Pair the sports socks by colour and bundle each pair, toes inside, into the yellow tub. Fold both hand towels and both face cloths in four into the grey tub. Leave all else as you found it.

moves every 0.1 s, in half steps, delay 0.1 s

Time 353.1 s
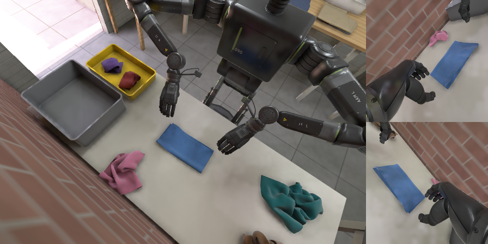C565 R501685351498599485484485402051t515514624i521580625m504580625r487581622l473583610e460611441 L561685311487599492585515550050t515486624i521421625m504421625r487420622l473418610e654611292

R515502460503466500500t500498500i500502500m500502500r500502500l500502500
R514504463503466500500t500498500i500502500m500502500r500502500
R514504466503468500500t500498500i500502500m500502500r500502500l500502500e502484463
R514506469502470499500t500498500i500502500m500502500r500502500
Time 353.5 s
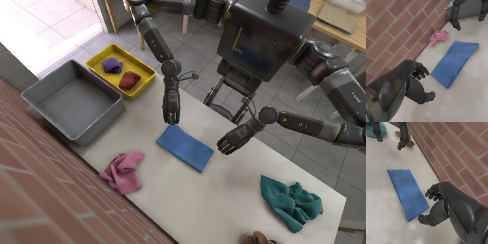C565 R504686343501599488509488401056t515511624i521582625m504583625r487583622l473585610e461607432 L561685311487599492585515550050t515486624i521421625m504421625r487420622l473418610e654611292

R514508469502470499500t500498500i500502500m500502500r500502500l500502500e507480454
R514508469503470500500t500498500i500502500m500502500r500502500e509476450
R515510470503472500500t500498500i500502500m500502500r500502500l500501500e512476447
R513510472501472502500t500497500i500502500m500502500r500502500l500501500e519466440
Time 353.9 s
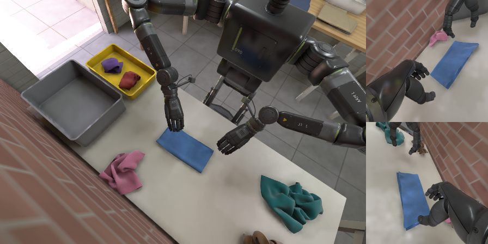C565 R507688337503599490530490405061t515509624i521585625m504585625r487586622l473588610e463603423 L561685311487599492585515550050t515486624i521421625m504421625r487420622l473418610e654611292

R513512475501474502500i500502500m500502500r500502500l500502499e527454431
R511508479500480500500t501497500i500502500m500502500r500502500e533448431
R508508481500486500500i500502500m500502500e530462444
R508508478500490503500t500499500e492540496
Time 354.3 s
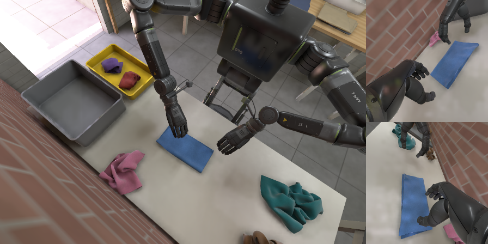C565 R510691332504600492545491411066t515506624i521587625m504587625r487588622l473587610e468594409 L561685311487599493585515550050t515486624i521421625m504421625r487420622l473418610e654611292

R505506486501488502500t500498500i500502500m500502500r500502500l499505499e463604544
R501510494503482500500t500499500e471602538
R503512490503478500500t500498500i500502500m500502500r500502500l499505498
R511516481501478502500
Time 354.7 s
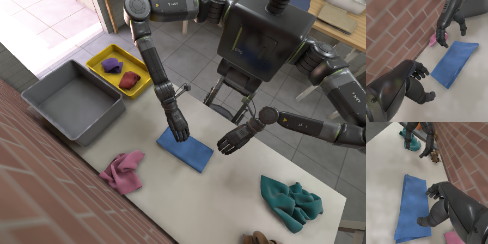C565 R511693328504600494555492417070t515505624i521589625m504589625r487590622l473591609e465607411 L561685311487599492585515550050t515486624i521421625m504421625r487420622l473418610e654611292

R514516479501480502500t500497500i500502500m500502500r500502500l500502499
R512518480501480502500i500502500m500502500
R511518481501482502500t500497500i500503500m500503500r500503500l500502499
R510518484501482502500
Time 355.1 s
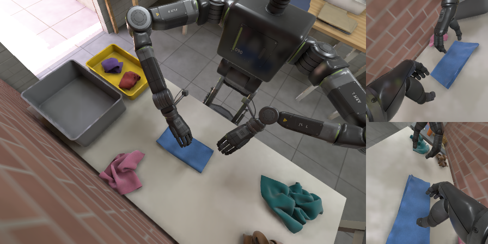C565 R513697324504600496566494425075t515502625i521591625m504591625r487592622l472593607e466616408 L561685311487599493585515550050t515486624i521421625m504421625r487420622l473418610e654611292

R510518484500484503500t500498500i500502500m500502500r500503500l500502499
R509520485500484503500
R510522487501486502500t500499500m500501500l500501500
R510524487501486502500
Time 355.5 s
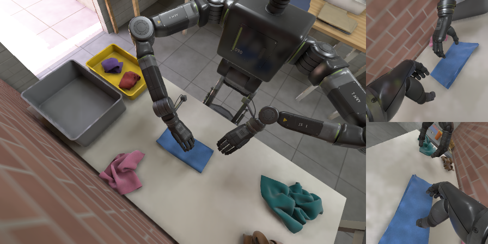C565 R515701320503600497575496434079t515500624i521594625m504594625r487595622l472595606e469623403 L561685311487599493585515550050t515486624i521421625m504421625r487420622l473418610e654611292

R510528487501486502500
R510534490501488502500
R508538491501490502500e519526475
R507536492500492503500
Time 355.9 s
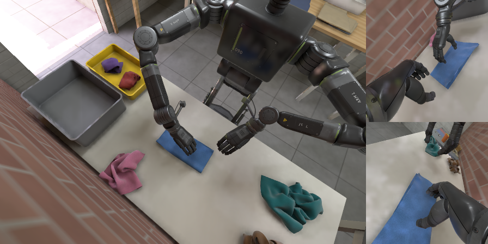C565 R517708318502600499581497441080t515499624i521594625m504594625r487595622l472596607e472629398 L561685311487599493585515550050t515486624i521421625m504421625r487420622l473418610e654611292

R505530496500494503500
R502522499
R501518502
R500516503
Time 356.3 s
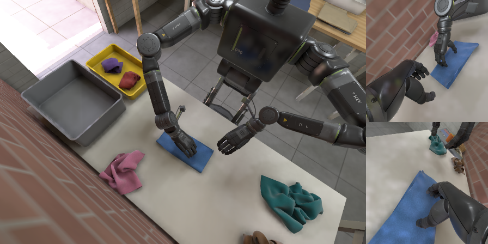C565 R518715316501600499583499444080t515499624i521594625m504594625r487595622l472596607e475634395 L561685311487599493585515550050t515486624i521421625m504421625r487420622l473418610e654611292

R500514503
R500510503
R500506503
R500506503
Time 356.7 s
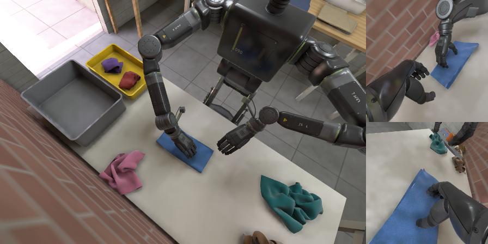C565 R518717316501600499583499444080t515499624i521594625m504594625r487595622l472596607e476636395 L561685311487599493585515550050t515486624i521421625m504421625r487420622l473418610e654611292

hold
Ri499501500
hold
Rt500503500i500498500m500498500r500497500
R500504503t500509501i500495501r500493500l500496502
Rt500517501i500490501m500495500l500494502
R498502504t501523500i500488500m500493500r500495500l500494502
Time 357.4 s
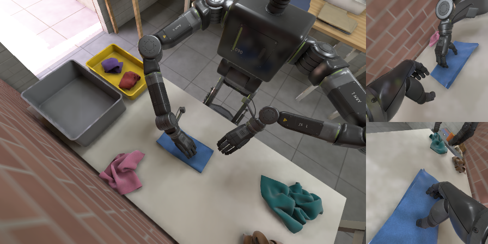C565 R518717316501600499583499444076t515501625i521592626m504593625r487590622l472594608e476636395 L561685311487599493585515550050t515486624i521421625m504421625r487420622l473418610e654611292

Rt501523499i500488500m500493500r500497500l500496501
Rt502522497i500487499m500491500r500494500l500495500
Rt501513497m500492500r500493500l500494500
Rt500501499i500497499m500497500r500497500l500497500
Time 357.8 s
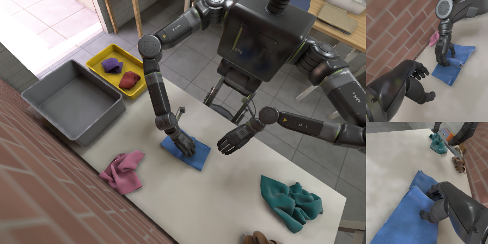C565 R518717316501600499583499444038t516527623i521577625m504583625r487584622l473586609e476636395 L561685311487599493585515550050t515486624i521421625m504421625r487420622l473418610e654611292

Rt499485501i500507500m500503500r500502500
Rt499478502i500511500m500506500r500505500l500505500
Rt499479502i500511501m500506501r500505500
Rt500484500i500508500m500505501
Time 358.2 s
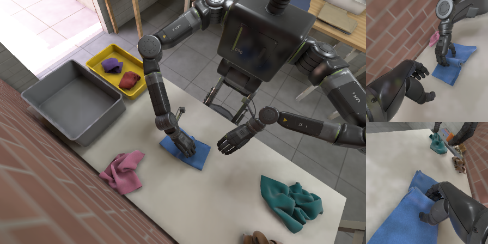C565 R518717316501600499583498444054t515515624i521583625m504585625r487585622l472587609e476636395 L561685311487599493585515550050t515486624i521421625m504421625r487420622l473418610e654611292

Rt500489500i500505500
Rt500492499
Rt500501500i500498500m500498500r500498500l500498500
Rt501510500i500496500r500495500l500496500
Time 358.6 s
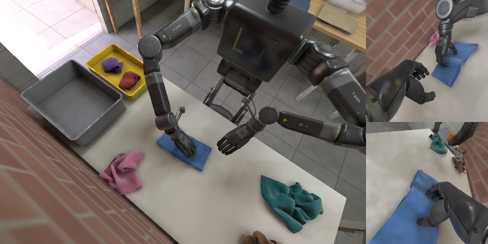C565 R518717316501600499583499444071t515502624i521588625m504588625r487587622l472589609e476636395 L561685311487599493585515550050t515486624i521421625m504421625r487420622l473418610e654611292

Rt501524499i500489500m500494499
Rt502537495i500482499m500490499r500496500l500497500
Rt503536492i500480497m500488498r500495500l500495500
R500502503t502521494i500485497m500488499r500490500l500490500
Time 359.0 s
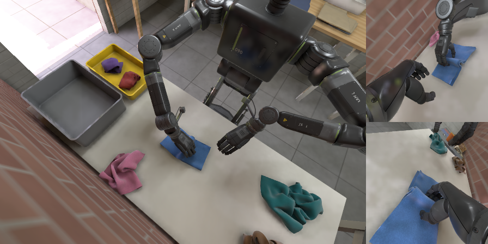C565 R518717316501600499583499444032t516531622i521574625m504580624r487582622l473584609e476636395 L561685311487599493585515550050t515486624i521421625m504421625r487420622l473418610e654611292

Rt500503500i500492499m500490500r500487500l500487500
Rt499495503i500496501r500490500
Rt499490504i500501501m500500501r500498500l500498500
Rt498482504i500509501m500507501r500507500l500507500
